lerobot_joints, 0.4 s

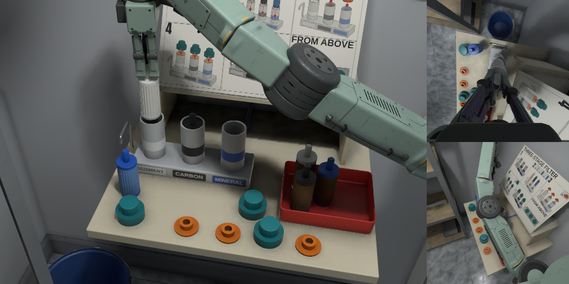R joints -30 119 85 44 72 114 139, 832 58 265, 0 0 -100, 38 -93 0, 13. Torso joints 558. Base. Camera 398 799 791, 28 -71 -65, -93 -38 1
{"j1.pos": -30.5, "j2.pos": 119.2, "j3.pos": 84.9, "j4.pos": 43.6, "j5.pos": 72.1, "j6.pos": 113.9, "j7.pos": 139.3, "grip.pos": 11, "t1.pos": 557.8, "forward.pos": 0.0, "left.pos": 0.0, "turn_left.pos": 0.0}

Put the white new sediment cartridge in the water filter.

{"j1.pos": -31.4, "j2.pos": 118.7, "j3.pos": 84.7, "j4.pos": 45.4, "j5.pos": 71.9, "j6.pos": 113.1, "j7.pos": 138.5, "grip.pos": 8, "t1.pos": 557.8, "forward.pos": -0.2, "left.pos": 0.0, "turn_left.pos": 0.0}
